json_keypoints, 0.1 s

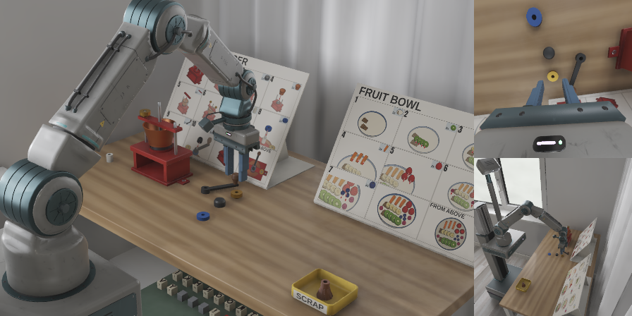R 635 93 66, 0 0 -100, 6 100 0, 37. Camera -546 -1069 858, 65 64 -41, 70 -71 1
{"arm": {"points": [635.3, 93.0, 186.3, 633.7, 64.9, 66.2, 637.0, 121.7, 66.4]}}

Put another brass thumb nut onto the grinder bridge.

{"arm": {"points": [635.1, 92.5, 166.1, 635.8, 64.0, 46.1, 635.2, 121.0, 46.1]}}
